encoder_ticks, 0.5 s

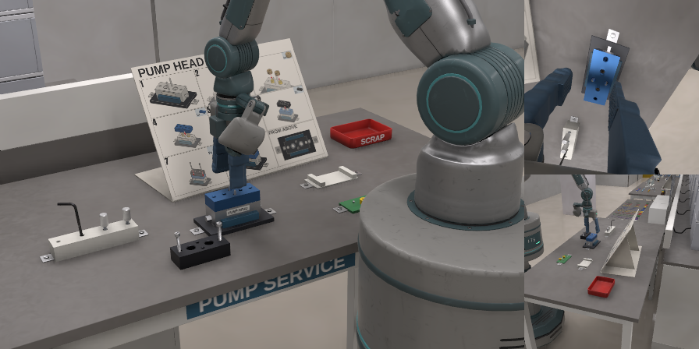R joints -31 36 117 1 26 -71, 439 249 99, 0 1 -100, -98 -20 0, 60. Torso joints 253. Base. Camera -852 577 675, 88 -26 -39, -30 -95 -3
1692,2454,3385,2056,2347,1239,60,253,0,0,2048

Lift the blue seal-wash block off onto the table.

1688,2482,3388,2039,2316,1258,54,253,0,0,2048
